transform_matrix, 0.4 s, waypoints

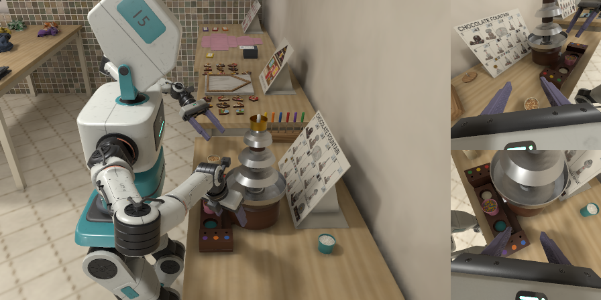R 370 -159 126, 24 38 -89, 84 -55 -1, 80. L 315 325 164, 63 -58 -52, -68 -73 0, 80. Base. Camera 336 -1056 910, 1 86 -51, 100 -2 0
right matrix: 0.491 0.836 0.245 0.370 0.744 -0.548 0.382 -0.159 0.454 -0.005 -0.891 0.126; gripper: 0.080
left matrix: 0.379 -0.680 0.628 0.315 -0.357 -0.733 -0.579 0.325 0.854 -0.004 -0.520 0.164; gripper: 0.080
base: 0.000 0.000 0.000

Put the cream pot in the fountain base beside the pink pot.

right matrix: 0.437 0.863 0.253 0.386 0.747 -0.505 0.433 -0.189 0.502 0.000 -0.865 0.131
left matrix: 0.384 -0.635 0.670 0.278 -0.322 -0.772 -0.547 0.346 0.865 -0.005 -0.502 0.082
